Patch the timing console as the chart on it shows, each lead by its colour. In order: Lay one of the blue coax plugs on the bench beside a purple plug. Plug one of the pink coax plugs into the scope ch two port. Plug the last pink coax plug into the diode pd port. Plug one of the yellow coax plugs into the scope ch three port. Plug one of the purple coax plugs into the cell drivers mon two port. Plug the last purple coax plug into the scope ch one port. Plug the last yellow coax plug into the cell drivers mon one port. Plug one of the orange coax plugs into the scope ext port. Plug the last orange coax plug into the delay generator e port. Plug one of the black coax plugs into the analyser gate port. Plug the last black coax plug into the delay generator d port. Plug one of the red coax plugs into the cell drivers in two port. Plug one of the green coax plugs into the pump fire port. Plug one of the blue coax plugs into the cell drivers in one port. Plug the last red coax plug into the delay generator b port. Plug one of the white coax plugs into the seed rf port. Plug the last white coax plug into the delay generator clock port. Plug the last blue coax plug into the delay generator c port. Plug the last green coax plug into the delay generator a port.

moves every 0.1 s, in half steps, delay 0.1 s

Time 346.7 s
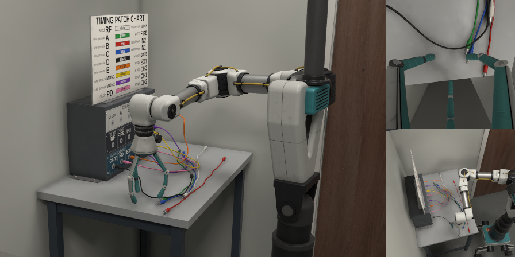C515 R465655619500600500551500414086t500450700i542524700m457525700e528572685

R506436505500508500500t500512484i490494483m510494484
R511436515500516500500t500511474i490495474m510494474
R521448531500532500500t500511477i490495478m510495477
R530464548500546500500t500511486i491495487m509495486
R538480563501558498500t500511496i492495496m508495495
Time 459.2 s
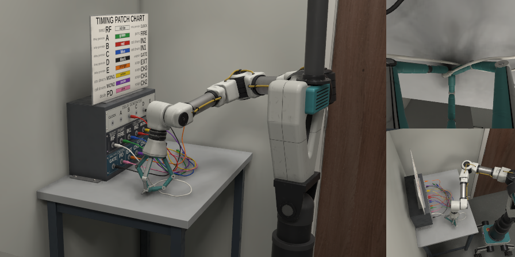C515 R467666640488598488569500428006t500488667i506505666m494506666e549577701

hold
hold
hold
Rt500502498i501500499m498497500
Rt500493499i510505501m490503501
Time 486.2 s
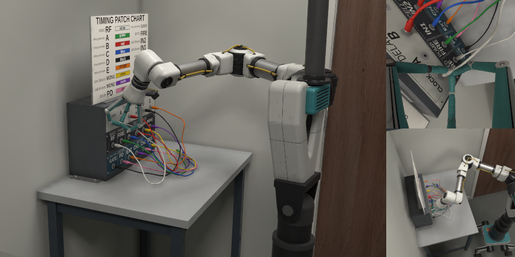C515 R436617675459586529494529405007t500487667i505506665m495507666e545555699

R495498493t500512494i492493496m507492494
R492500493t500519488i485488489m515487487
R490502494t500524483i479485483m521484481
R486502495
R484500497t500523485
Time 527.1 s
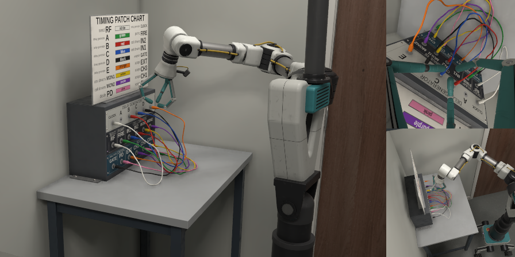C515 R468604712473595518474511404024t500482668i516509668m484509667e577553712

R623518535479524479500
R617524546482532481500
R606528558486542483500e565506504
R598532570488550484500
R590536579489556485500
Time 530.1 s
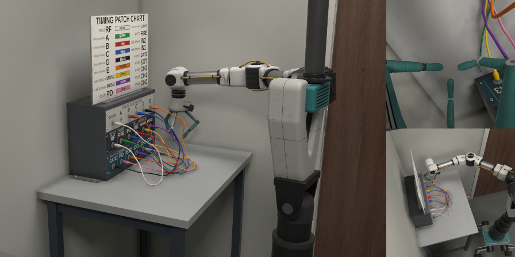C515 R487653760500600500402500478040t500473669i523513669m477513669e565570709

R508500497500506500500t500486522i512507522m487507522
R507500495t500485510i513507511m487507511
R507498495500504500500t500484502i513508503m487508503
R510498495500504500500t500483501i515509501m486509501
R510498495500506500500t500485500i513508500m487508500
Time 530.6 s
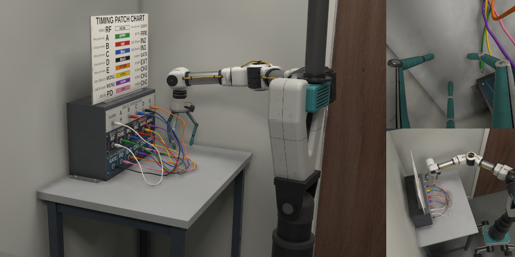C515 R489654760500600500402500481096t500445700i547527700m453527700e566570709

R510498495t500491500
R507498495502504501500
R507498495502504501500
R508498497500506500500
R508498497
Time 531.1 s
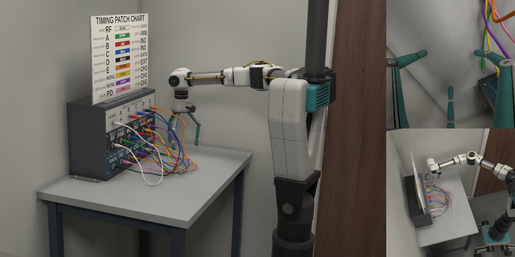C515 R490654760500600500401500484126t500431700i560535700m440535700e569570710

R507498495500504500500
R507498495500504500500
R510498495500506500500
R510498495
R508500494500504500500
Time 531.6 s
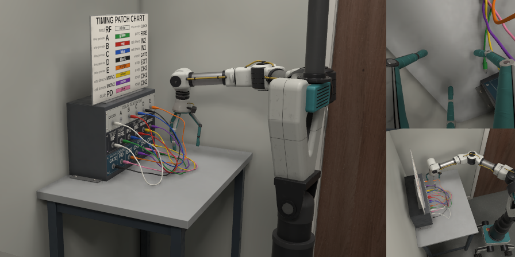C515 R492654760500600500401500488126t500431700i560535700m440535700e570570710

R507500495502504501500
R508498497502504501500
R508498497500504500500
R508498497500506500500
R507500495
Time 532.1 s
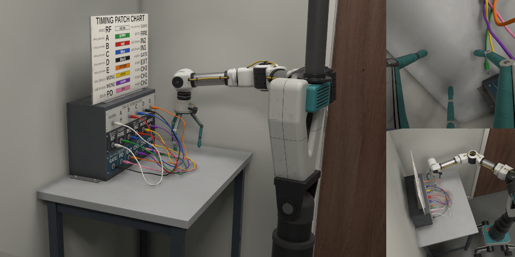C515 R493655759500600500400500491126t500431700i560535700m440535700e572570711

R507498495501506498500
R510498495
R508498494500504500500
R504500490500504500500
R499502483500506500500
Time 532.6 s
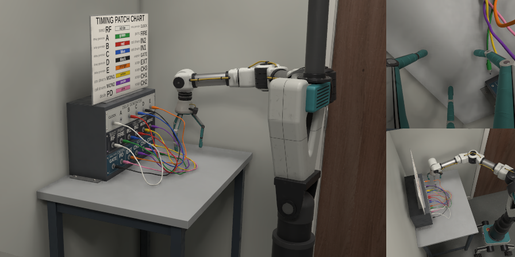C515 R495655759500600500400500494126t500431700i560535700m440535700e574570711

R497502479500506500500
R496502478500506500500
R496502478500506500500
R496504478500506500500
R496504478500506500500
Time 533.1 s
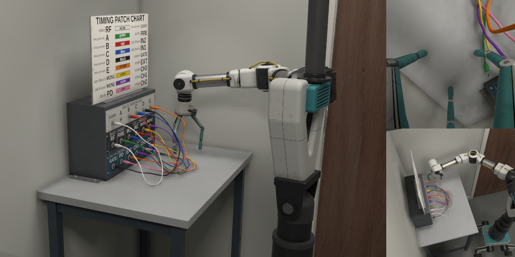C515 R494656756500600500400500498126t500431700i560535700m440535700e575571712

R496502478500506500500
R494500479
R494500479
R491498479
R493498481
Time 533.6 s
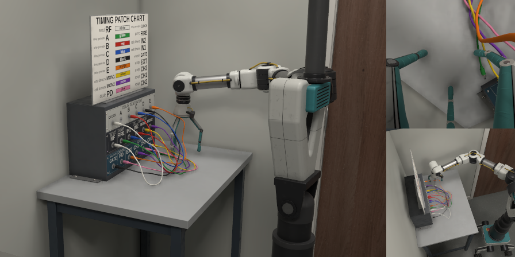C515 R492657752500600500400500502126t500431700i560535700m440535700e575571712

R493496481
R493498481
R491498479
R492498482i500499499e491496498
R495498485
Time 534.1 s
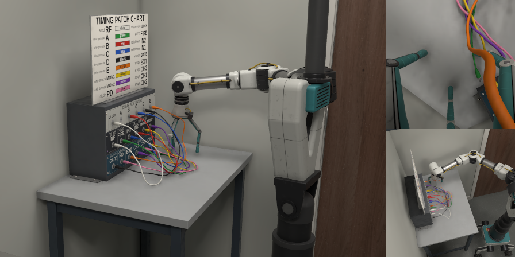C515 R491658749500600500400500502126t500431700i560535700m440535700e575572712

Ri501500499
hold
Ri502500500
Ri502500500
hold
hold
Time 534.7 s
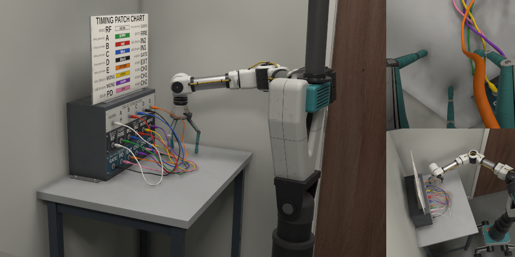C515 R490658747500600500400500502126t500431700i560534699m440535700e574571712

R500498497503500500500
R500502497506500500500
R501504496507500498500i501501501
R501506496507500498500
hold
R501500496504500498500
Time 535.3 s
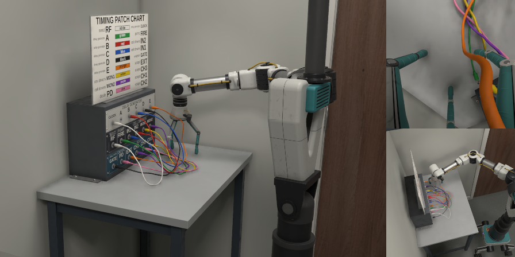C515 R490659747501600503400501502126t500431700i561535700m440535700e575571712

R501498496503500500500
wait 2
Ri500500499
hold
Ri500500499
hold
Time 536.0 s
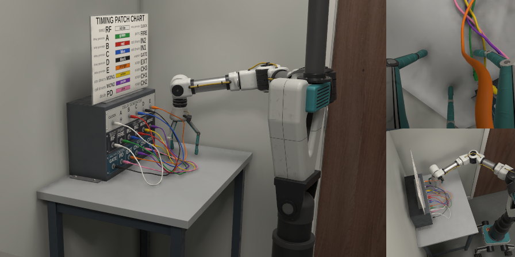C515 R490659747501600504400501502126t500431700i560535699m440535700e575571712

R501498496
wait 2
R506498502t500505500i494497501m504498500
R509498508t500510500i490494501m509495500
R512498513t500511500i489493500m510494500
R515498516500498500500t500511500i490494500m510494500
R514498517500496500500t500511500i490494500m510494500
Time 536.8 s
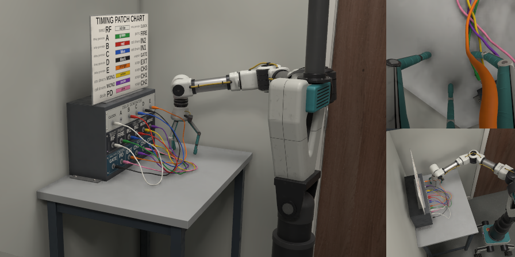C515 R491659749501600504400501502104t500442700i551529699m449529700e575571712

R515498519t500512500i489494500m510494500
R517498517501496498500t500512496i489494499m510494497
R519496514t500512485i489494488m510494486
R522496511503496500500t500504498i495497500m505497500
R523496510502496501500t500507498i491495500m509495499
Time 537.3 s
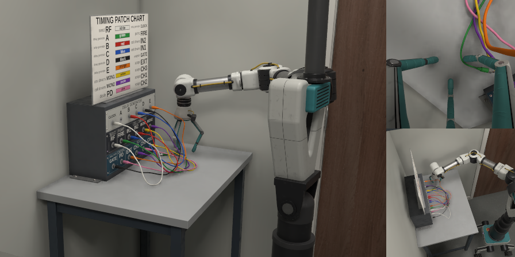C515 R495660753502600504400502500063t500462690i534519693m467519691e577572712

R523496510500496500500t500511496i486492497m514492496
R523496510500496500500t500500495i499500494m500500495
R522496508t500498500i500501498m498501499
R524498505500496500500t500494497i508505496m492505496
R527496502t500500499i501501500m498501500
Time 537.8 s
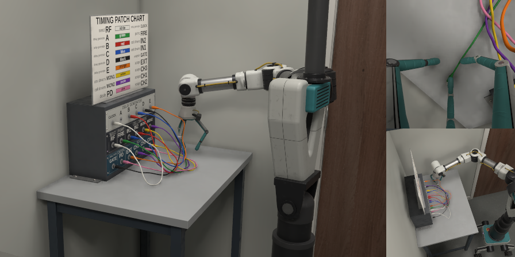C515 R499659756501600505400501497054t500465689i529517692m472516691e581571713

R527498500500496500500t500505498i495497499m505497499
R528496498t500511496i487493496m512493496
R530498497500496500500t500498500i502501500m498501500
R530496497500496500500t500499499i501501499m499501499
R530498497500496500500t500492500i510505497m490505498
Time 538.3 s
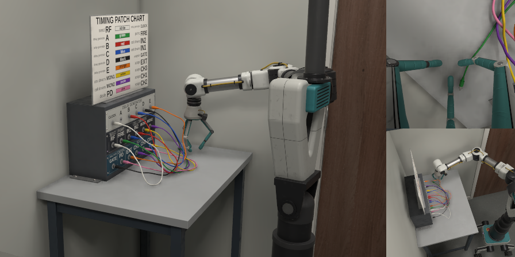C515 R505659756501600505400501494047t500468686i525515689m475515688e587571714

R530496499500496500500
R530498499
R533496499500496500500
R532498496
R534496495500496500500e531492501
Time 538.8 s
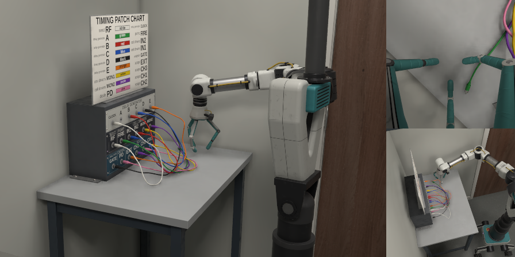C515 R511659756501600505400501491061t500463685i532518685m468518685e593571714

R534498495
R534496495500496500500
R532496494
R532496494500496500500
R531498495
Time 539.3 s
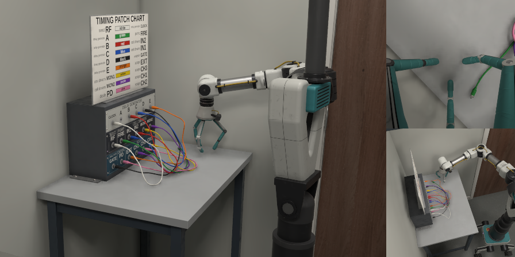C515 R518660756500600505401501489061t500463685i532518685m468518685e600570715

R522498496
hold
hold
hold
R480492501500490500500t500503493i497499493m503499493
R461488508498480499500t500508483i493496483m508496483
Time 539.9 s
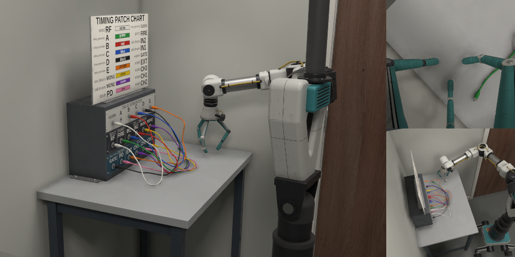C515 R521660755500600504401501488061t500463685i532518685m468518685e604569714

R441484513497472500500t500511485i490495485m510495485
R437484514497472500500t500510491i491495491m509495491
R437484511497472500500t500508498i493496498m507496498
R439484513497472500500t500505500
R440486511497474500500t500501500i499499500m501499500
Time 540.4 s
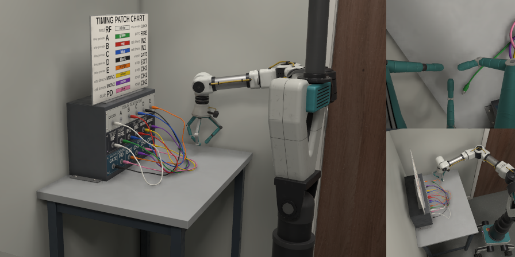C515 R511658758500600502404501471031t500478667i519511668m481511667e593570714

R441490513497476500500t500503498i496497498m504498498e417500489
R446492514497482500500t500502500i498499500m502499500
R450496515500488500500t500502499i497499499m503498499
R453500515t500500501i501501501m499500501
R456502514
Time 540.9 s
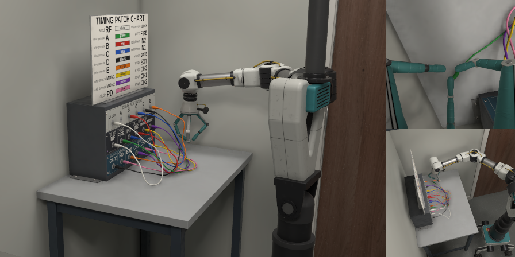C515 R499656762500600500410500457022t500482667i515509667m485509667e576570712

R457504513
R460504513
R472502508
R485500502
hold
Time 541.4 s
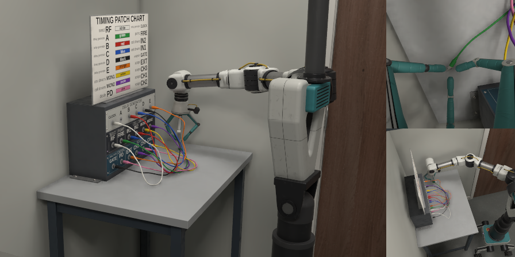C515 R489658765500600500410500456024t500482667i516509668m484509667e562572707

hold
hold
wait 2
R504496495
R504494495
hold
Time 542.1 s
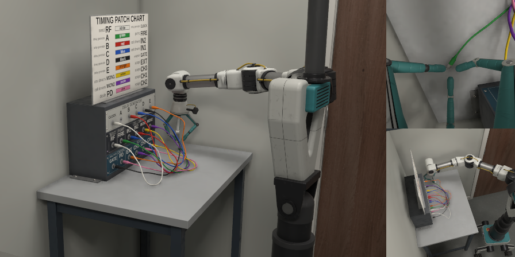C515 R489658765500600500410500456024t500482667i516509668m484509667e561572707

R502494494
hold
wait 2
R506512484
R508528473
R509538468
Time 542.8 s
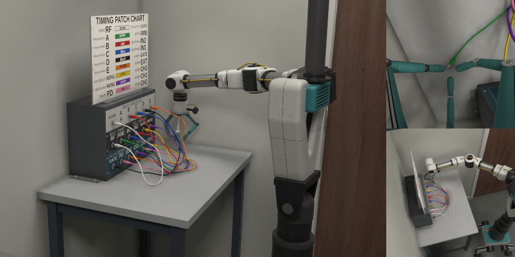C515 R489658765500600500410500456024t500482667i516509668m484509667e562572707

R507538474
R504532483
R502526489
R501518493
R501512496
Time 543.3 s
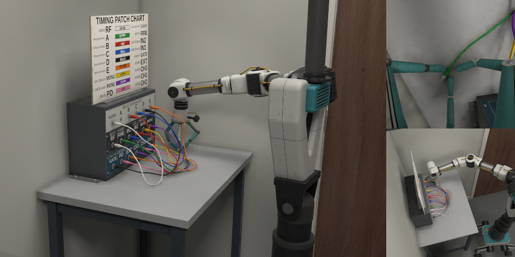C515 R490666761500600500410500456024t500482667i516509668m484509667e566576708

hold
hold
hold
hold
Rt500505500i496497500m504498500
hold
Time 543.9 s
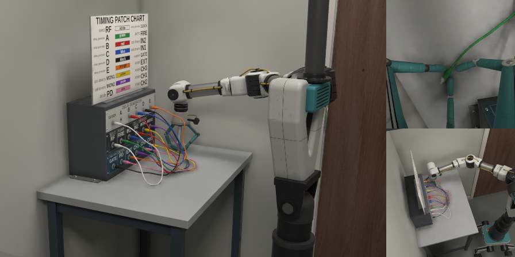C515 R490668761500600500410500456023t500482667i516509668m484509667e565577708

Rt500505500i496497500m504498500
Rt500501500i496498500m504498500
R501498496i495498500m499500500
Rt500502499i498499499m501499499
Rt500506497i496497497m505497497
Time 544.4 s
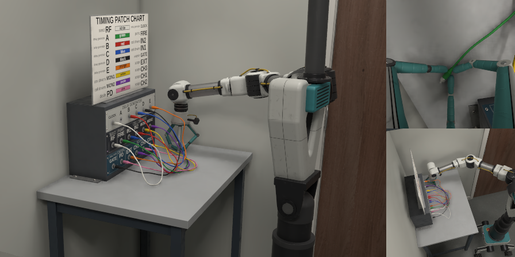C515 R490668761500600500410500456013t500486668i509506668m488507668e565577708

Rt500509496i493495495m509494495
Rt500509495i492494494m509494494
Rm507494496
Rt500509495m506493496
Rt500509496i495495497
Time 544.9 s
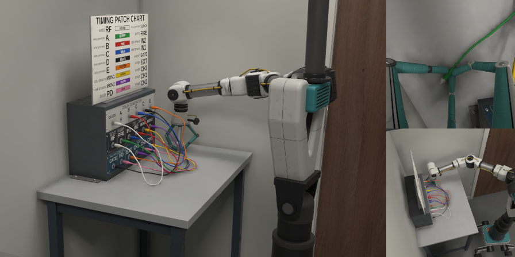C515 R490668761500600500410500456007t500488666i505506665m494507665e565577708

hold
hold
R508486494t500512493i491492493m509491493e500492503
R518476492t500513493i490491493m511490492e515486510
R533466486e542480518
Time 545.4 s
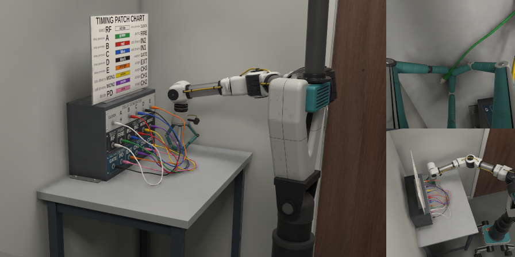C515 R490667761500600500410500456006t500489666i504506665m495508666e565576708

R550466480t500513493
R566468470
R581472459i490491492m510489492
R592476450
R597480441
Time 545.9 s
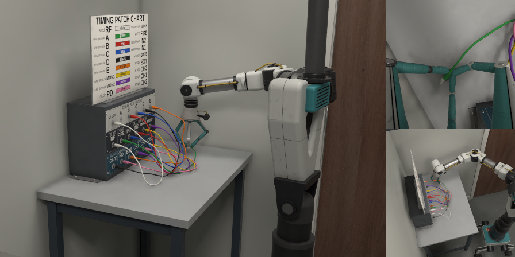C515 R502662756500600501410500456005t500489666i504506665m495508666e581572713

R596484432498498499500e614484506
R594486425
R591486417498496499500
R589486410497494500500
R580486400497492500500
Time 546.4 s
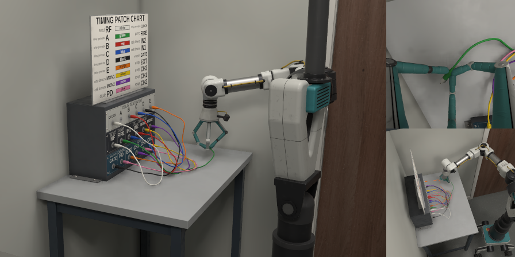C515 R522659741500600501411500455005t500489666i504506665m495508666e607569714

R569484393498490499500
R556480384498486499500
R545480378498484499500
R532478374498482499500
R518476373498480499500
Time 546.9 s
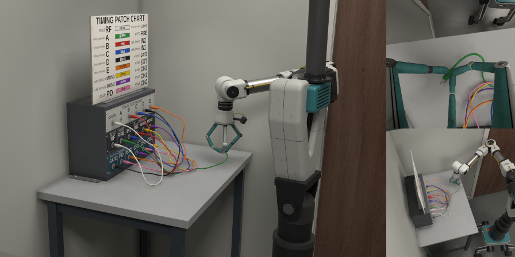C515 R535656718500600501415500447005t500489666i504506665m495508666e625567711

R497474370498478499500
R480474368498474499500e471496509
R464472371500472500500
R455468376500470500500
R444460382504470501500
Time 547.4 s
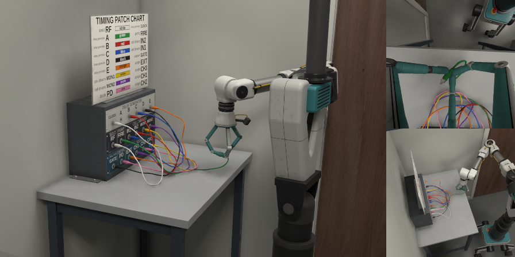C515 R532650692500600501426500433005t500489666i504506665m495508666e622567712

R434452390507468501500
R424444402510466504500e382490511
R417438412512464505500e378482506
R412432431513466506500e384472500
R409428452515466507500
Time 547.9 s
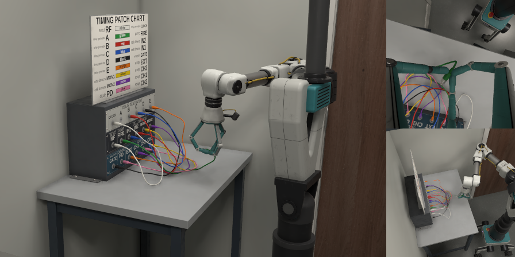C515 R517640671497600507444504417005t500489666i504506665m495508666e599566715

R404424480516468509500
R399420500518470510500
R398420517518472513500
R395420523518472513500
R394424527515472513500
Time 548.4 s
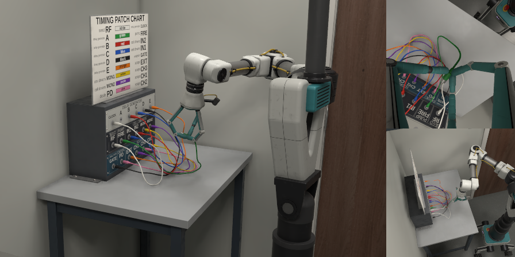C515 R496625670488598517464512408005t500489666i504506666m495508666e578559713

R394430530515472513500e452474485
R392444536514474512500e461480487
R389458542514476512500e459488486
R387472547512480511500e458492484
R389484549509482511500
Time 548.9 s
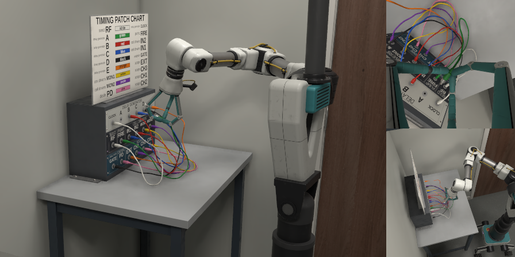C515 R472612678476594523481519404005t500489666i504506666m495508666e567554709

R398500547508486509500
R411514539506488508500
R427532529505492507500
R442544521
R456546514
